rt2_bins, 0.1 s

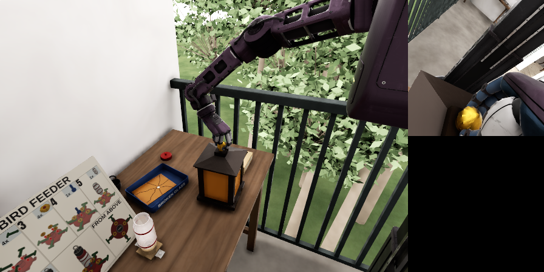R 454 -153 994, 0 0 -100, -99 16 0, 22, tips 12 22 104, 20 57 105, 5 56 104, -8 34 49, -18 33 44. Base. Camera 131 436 1450, 47 -71 -53, -84 -54 -4

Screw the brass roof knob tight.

0 127 127 128 128 129 91 231 128 128 128 128 128 128 128 128 128 128 128 128 128 128 128 128 128 128
